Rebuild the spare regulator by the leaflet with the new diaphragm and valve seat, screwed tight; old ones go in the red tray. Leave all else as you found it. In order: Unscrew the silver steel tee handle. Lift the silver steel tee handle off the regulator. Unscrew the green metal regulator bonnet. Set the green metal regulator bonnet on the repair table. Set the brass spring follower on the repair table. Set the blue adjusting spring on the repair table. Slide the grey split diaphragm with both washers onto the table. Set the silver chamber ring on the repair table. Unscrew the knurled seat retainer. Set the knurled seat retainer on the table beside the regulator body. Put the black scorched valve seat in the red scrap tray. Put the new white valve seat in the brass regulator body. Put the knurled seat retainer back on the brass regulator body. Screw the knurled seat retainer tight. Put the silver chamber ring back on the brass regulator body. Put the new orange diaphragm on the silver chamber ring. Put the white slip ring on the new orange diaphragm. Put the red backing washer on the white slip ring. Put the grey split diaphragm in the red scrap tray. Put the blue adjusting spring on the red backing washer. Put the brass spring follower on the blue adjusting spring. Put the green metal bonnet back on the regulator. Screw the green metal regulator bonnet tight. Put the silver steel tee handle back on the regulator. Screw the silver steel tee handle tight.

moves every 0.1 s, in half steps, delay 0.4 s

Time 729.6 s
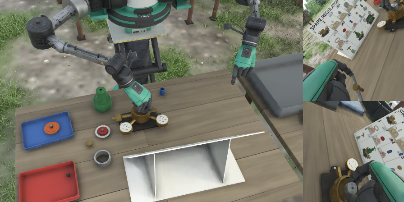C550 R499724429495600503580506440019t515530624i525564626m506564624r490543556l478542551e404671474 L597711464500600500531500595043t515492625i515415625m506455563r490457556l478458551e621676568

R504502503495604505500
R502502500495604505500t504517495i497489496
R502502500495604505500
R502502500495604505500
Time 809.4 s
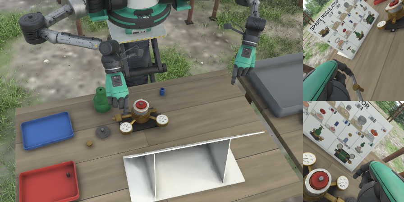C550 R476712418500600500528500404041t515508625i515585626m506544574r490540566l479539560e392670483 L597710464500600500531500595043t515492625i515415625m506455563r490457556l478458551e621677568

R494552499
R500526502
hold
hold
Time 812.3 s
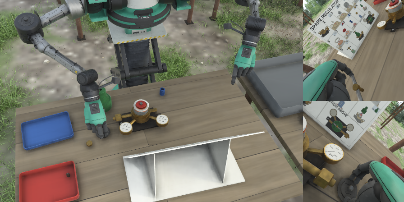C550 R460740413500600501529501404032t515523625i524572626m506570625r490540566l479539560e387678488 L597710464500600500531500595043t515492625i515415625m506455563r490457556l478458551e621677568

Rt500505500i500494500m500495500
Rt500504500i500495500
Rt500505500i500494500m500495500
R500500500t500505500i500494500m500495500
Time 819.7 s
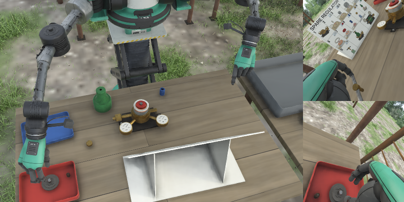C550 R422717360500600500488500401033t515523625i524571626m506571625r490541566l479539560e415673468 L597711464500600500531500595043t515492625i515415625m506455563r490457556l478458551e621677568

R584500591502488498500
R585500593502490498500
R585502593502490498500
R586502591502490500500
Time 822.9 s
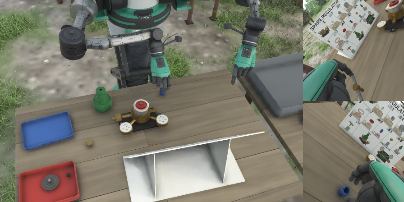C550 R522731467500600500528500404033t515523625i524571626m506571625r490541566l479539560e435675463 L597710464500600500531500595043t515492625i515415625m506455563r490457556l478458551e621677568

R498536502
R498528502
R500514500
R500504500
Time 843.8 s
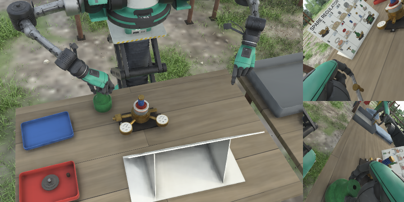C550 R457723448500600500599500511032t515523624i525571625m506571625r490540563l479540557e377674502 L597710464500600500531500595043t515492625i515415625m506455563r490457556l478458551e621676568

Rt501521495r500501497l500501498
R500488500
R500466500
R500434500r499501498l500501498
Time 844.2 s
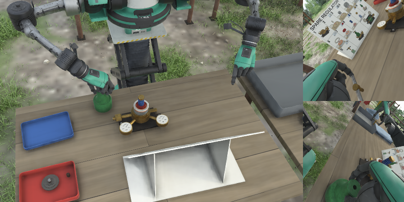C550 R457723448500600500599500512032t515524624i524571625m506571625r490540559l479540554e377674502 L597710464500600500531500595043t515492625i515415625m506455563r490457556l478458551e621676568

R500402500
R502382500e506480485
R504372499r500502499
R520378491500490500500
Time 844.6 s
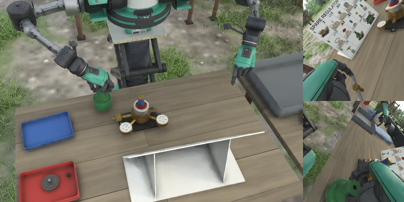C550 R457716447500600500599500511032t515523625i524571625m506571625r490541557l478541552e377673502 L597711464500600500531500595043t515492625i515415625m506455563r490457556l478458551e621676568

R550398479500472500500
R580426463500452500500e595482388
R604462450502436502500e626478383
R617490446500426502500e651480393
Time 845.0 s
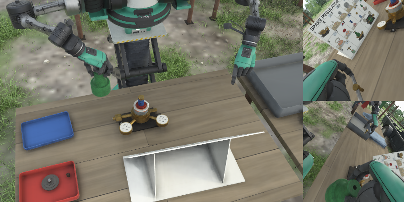C550 R459690447500600500599500514032t515524625i524571625m506571625r490543556l478542551e381669496 L597710464500600500531500595043t515492625i515415625m506455563r490457556l478458551e621676568

R619500447500422500500e670482414
R606520455500432500500e660490442
R584548466498450500500e624502467
R554564477498470500500e573512486
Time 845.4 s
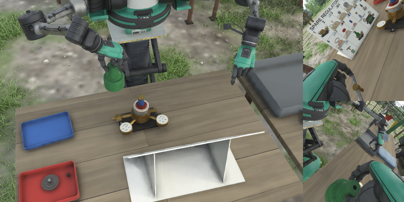C550 R479680437500600500583500555032t515524625i524571625m506571625r490543556l478542551e407665472 L597710464500600500531500595043t515492625i515415625m506455563r490457556l478458551e621677568

R522562489e527522494
R503542496
hold
R500502502
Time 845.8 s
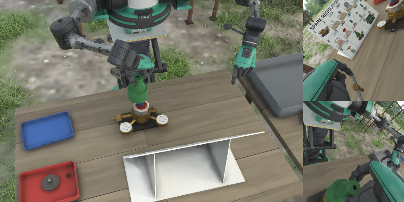C550 R498689429499600501556500583032t515524625i524571625m506571625r490543556l478542551e434665464 L598711464500600500531500595043t515492625i515415625m506455563r490457556l478458551e621677568

hold
R500498500
R500500500
R500504500
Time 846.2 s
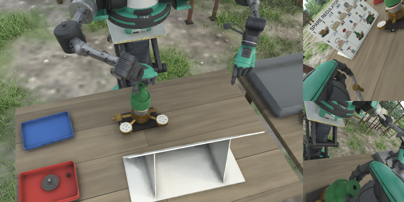C550 R498694429500600500555500583032t515524625i524571625m506571625r490543556l478542551e434667463 L597710464500600500531500595043t515492625i515415625m506455563r490457556l478458551e621676568

R502508500
R502508500
R500508502
R500508502
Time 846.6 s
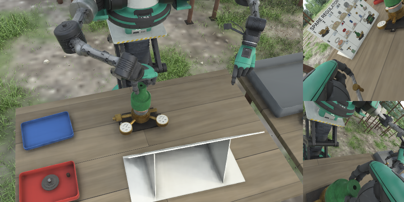C550 R499695428500600500555500583032t515524625i524571625m506571625r490543556l478542551e434668463 L597711464500600500531500595043t515492625i515415625m506455563r490457556l478458551e621676568

R500508502
R500508502
R500508500
R500508500
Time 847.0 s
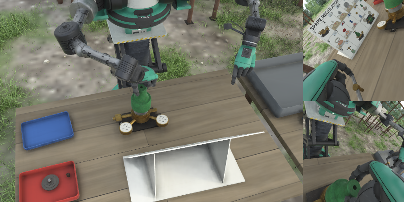C550 R499698428500600500555500583032t515524625i524571625m506571625r490543556l478542551e434669463 L597711464500600500531500595043t515492625i515415625m506455563r490457556l478458551e621676568

R500510502
R498510502
R498508500
R500508500
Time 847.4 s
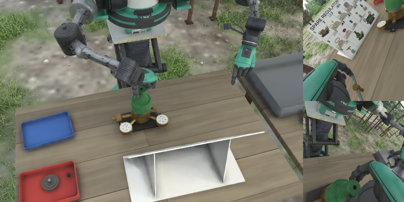C550 R499700428500600500555500583032t515524625i524571625m506571625r490543556l478542551e433670463 L597711464500600500531500595043t515492625i515415625m506455563r490457556l478458551e621676568

R500508502
R500508502
R500508500
R500508500
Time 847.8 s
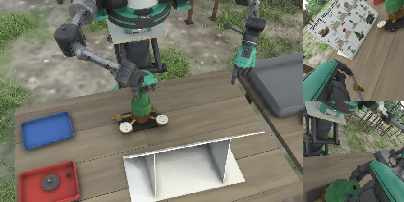C550 R499703428500600500556500583032t515524625i524571625m506571625r490543556l478542551e433671463 L597711464500600500531500595043t515492625i515415625m506455563r490457556l478458551e621676568

R500510502
R500510502
R500508502
R500498500
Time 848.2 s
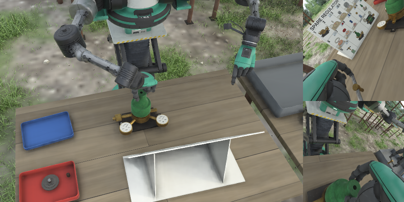C550 R499705428500600500555500583032t515524625i524571625m506571625r490543556l478542551e433672463 L597711464500600500531500595043t515492625i515415625m506455563r490457556l478458551e621676568

hold
hold
hold
hold
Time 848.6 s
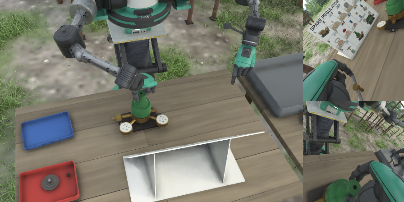C550 R499706429500600500555500583032t515524625i524571625m506571625r490543556l478542551e432673464 L597710464500600500531500595043t515492625i515415625m506455563r490457556l478458551e621676568

hold
R500498500500502500500
R500500500500508500500
R500502500500518500500
R500502500500532500500
R500502500500550500500
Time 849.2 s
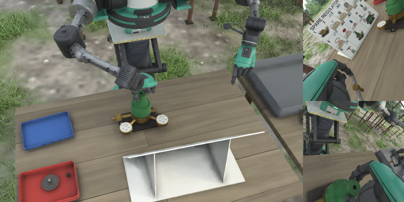C550 R499706429499600500556500583032t515524625i524571625m506571625r490543556l478542551e432673464 L597710464500600500531500595043t515492625i515415625m506455563r490457556l478458551e621676568

R500502500500574500500
R500502500498594500500
R500502500498602500500
R500502500500604498500
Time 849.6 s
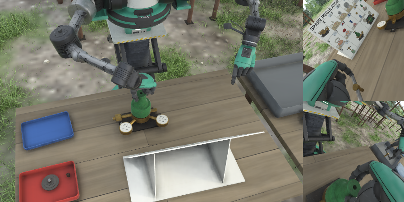C550 R499706429499600500574500567032t514524625i524571625m506571625r490543556l478542551e425674465 L597710464500600500531500595043t515492625i515415625m506455563r490457556l478458551e621676568

R500502500500604498500
R500502500500604500500
R500502500500604500500
R500502500500602500500
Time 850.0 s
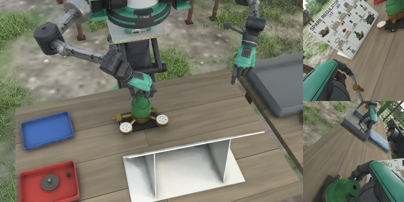C550 R499706429499600500600501501032t514523625i524571625m506571625r490543556l478542551e408675471 L597710464500600500531500595043t515492625i515415625m506455563r490457556l478458551e621676568

R500504500500604500500
R500502500500604500500
R500502500500604502500
R500502500500604502500
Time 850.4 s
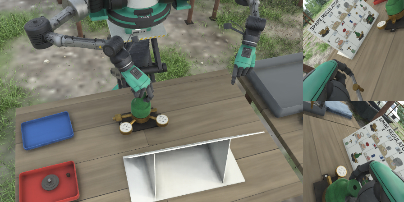C550 R499706429500600500573501432032t514524625i524571625m506571625r490543556l478542551e403672474 L597710464500600500531500595043t515492625i515415625m506455563r490457556l478458551e621676568

R500502500500606502500
R500504500502606502500
R500504500502604502500t504521494
R500504500501604504500
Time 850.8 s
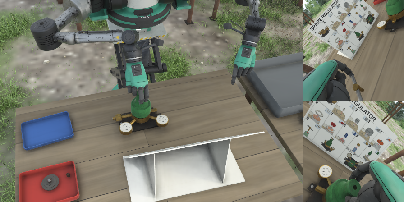C550 R499706429501600500505500400032t513524625i524570625m506571625r490543556l478542551e414671469 L597710464500600500531500595043t515492625i515415625m506455563r490457556l478458551e621676568

R500504502503604505500
R498504500502606502500
R498502500502606502500
R498500500502592502500
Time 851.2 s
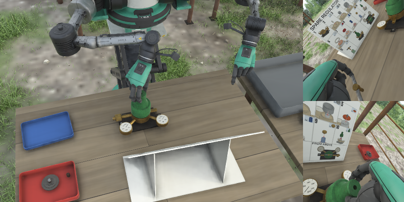C550 R499706429501600500434500425032t513524624i524571625m506571625r490543556l478542551e433666464 L597710464500600500531500595043t515492625i515415625m506455563r490457556l478458551e621676568

R500500500502552500500
R500500502502518500500
hold
hold
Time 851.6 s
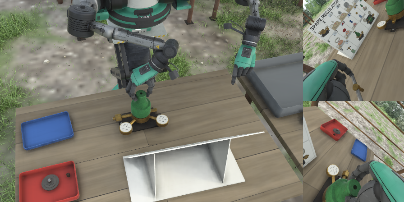C550 R499706429500600499401500489032t514524624i524571625m506571625r490543556l478542551e449650466 L597711464500600500531500595043t515492625i515415625m506455563r490457556l478458551e621676568

R500498500500500500500
hold
hold
hold
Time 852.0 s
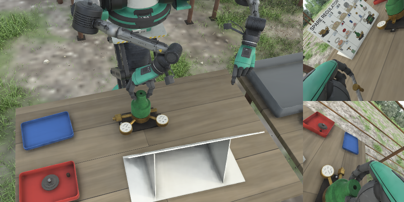C550 R499706429500600499400500497032t514524624i524571625m506571625r490543556l478542551e451649467 L597711464500600500531500595043t515492625i515415625m506455563r490457556l478458551e621676568

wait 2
Rt505521494i498488497
hold
Rt504518496i498490498m500492498
R500500500500498500500t501507499i499496499m500497499
R500502502502494498500t499500500i501500500m500501500e502490502
R500502502502486498500t499499500i501501500m500501500e499480506
R500502500500476500500t499499500i500501500m500502500e493474509
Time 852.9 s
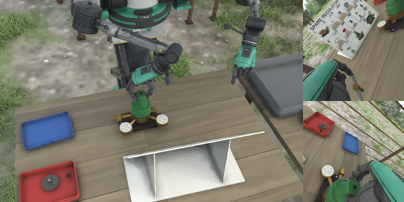C550 R499706429500600499400500497032t515524624i524571625m506571625r490543556l478542551e451649467 L597710464500600500531500595043t515492625i515415625m506455563r490457556l478458551e621676568

R500500500500444500500t499498500i500502500m500502500
R500496500500408500500t500495500i500504500m500505500e446466510
R498500502500388500500t500495500i500504500m500505500r500499502l500499501
R498498502500382500500t501496500m500503500r500498506l501498505e407480515
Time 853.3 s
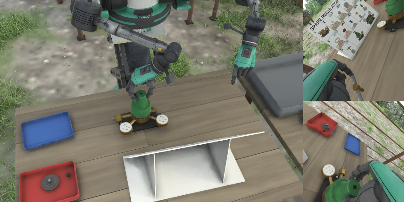C550 R499707429500600500401500487036t514522625i524573626m506573625r490543556l478542551e450645468 L597711464500600500531500595043t515492625i515415625m506455563r490457556l478458551e621677568

R500498502500382498500r500498504l500498504
R500498502500382498500r500499506e390508520
R500496500500382498500r500499505l501499503
R498498500500382498500r500499505l501499503e397532527
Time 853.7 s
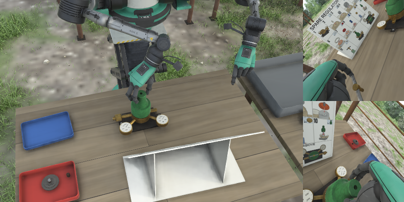C550 R499706429500600500438500421046t514517625i524577626m506578625r490542558l478540553e435640470 L597710464500600500531500595043t515492625i515415625m506455563r490457556l478458551e621676568

R498498500500390498500m501499500r500500502
R500498500498400498500r500500501l500500502
R500498498500406498500
R498498498500410498500
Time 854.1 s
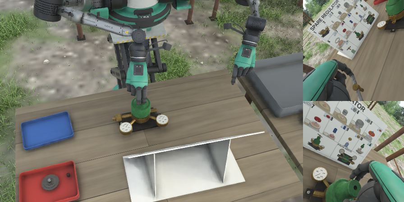C550 R499706429499600501522501402046t515516625i524577626m506578625r490540565l479539557e413643475 L597710464500600500531500595043t515492625i515415625m506455563r490457556l478458551e621676568

R498498498501414496500
R499498496502410498500e507566481
R498498498502402498500e527578468
R498502498504396499500
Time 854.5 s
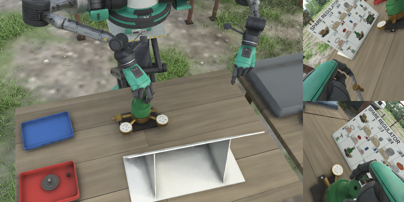C550 R500706429499600499581501441046t515516625i524577626m507577625r490540566l479538559e403652477 L597710464500600500531500595043t515492625i515415625m506455563r490457556l478458551e621676568

R500498498502390498500
R502500502502384500500
R502500502502382500500
R502500500504398501500e605494475
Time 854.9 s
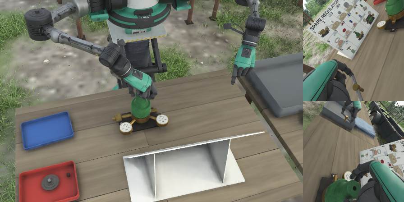C550 R499706429500600499600501509046t515516625i524577626m507577625r490540566l479538559e408664472 L597710464500600500531500595043t515492625i515415625m506455563r490457556l478458551e621676568

R500498502504444501500
R500496502
R498498502502498502500
hold
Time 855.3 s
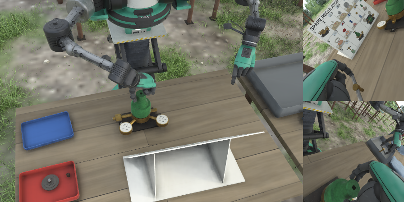C550 R499706429501600499561500579046t515516625i524577626m507577625r490540566l479538559e429667464 L597711464500600500531500595043t515492625i515415625m506455563r490457556l478458551e621676568

R500500500
hold
Rt500502500i500498500m500498500
Rt500505500i500495500m500495500
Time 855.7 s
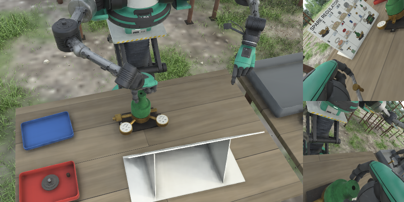C550 R499706429500600500555500584046t515516625i524577626m507577625r490540566l479538559e432666464 L597710464500600500531500595043t515492625i515415625m506455563r490457556l478458551e621676568

Rt500505500i500494500
Rt500505500i500494500m500495500
Rt500505500i500494500m500495500
Rt500500499i500499500m500495500
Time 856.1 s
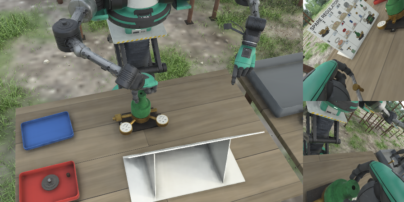C550 R499706429500600500555500584042t515518625i524575626m507575625r490540566l479538559e432666464 L597711464500600500531500595043t515492625i515415625m506455563r490457556l478458551e621676568

Rt500503499i499498499m500499499
Rt501512498i499494499m499497499r500500498l500501499
Rt501520496i499491498m499494498r500500497l501501498
Rt502522495i499489497m499491497r500500497l501501497
R500498502500502500500i498488497m500490497r500500497
R500500502500536500500r500500497l500500498
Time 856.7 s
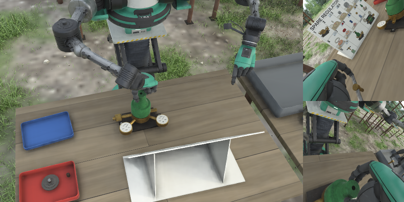C550 R499706429500600500555500584034t515521624i524570625m506570625r490540565l479539559e432666464 L597711464500600500531500595043t515492625i515415625m506455563r490457556l478458551e621676568

R500500500498580500500m500491497r500500497l500500498e417500518
R498500502498604500500r500500497l500500498
R498500502500610498500e400492538
R500500500500610498500r500501497l500501498
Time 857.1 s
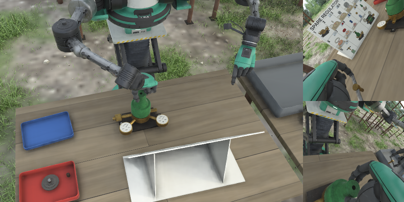C550 R499706429500600500563500577032t515522624i524569625m506569625r490540562l479540556e428666464 L597711464500600500531500595043t515492625i515415625m506455563r490457556l478458551e621676568

R500500502500606498500
R500500502500602498500e453472532
R500500502500596500500r499501499l500501499
R502500502500592500500
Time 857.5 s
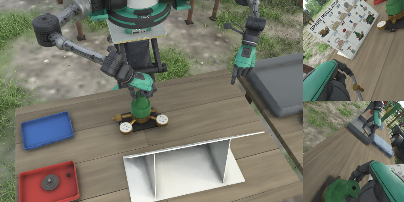C550 R499706429499600500600501509032t514522624i524569625m506569625r490540558l479540553e408664471 L597710464500600500531500595043t515492625i515415625m506455563r490457556l478458551e621676568

R502500502500594500500e508470499
R502500502500596502500t505521495r500502499
R502500502500602502500e549462481
R502500502498608502500
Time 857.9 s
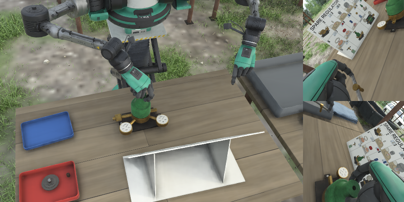C550 R499706429500600501581500441032t513522624i524569625m506569625r490542557l478541552e402659476 L597710464500600500531500595043t515492625i515415625m506455563r490457556l478458551e621676568

R502500502500610502500
R502500500500612502500t506521495l500500499e599472470
R502500500499612504500
R502500502501610504500e606488479
